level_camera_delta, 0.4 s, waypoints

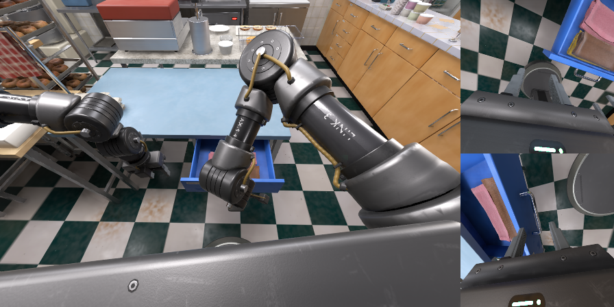R 18 563 215, 0 95 30, -1 30 -95, 47. L -262 506 270, 8 99 9, 99 -9 10, 50. Base. Head -6 54. Camera 1423, 0 81 58, 100 0 0

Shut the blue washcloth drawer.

R496522509500500500492 L500501501499501500500 B500500500 E500500
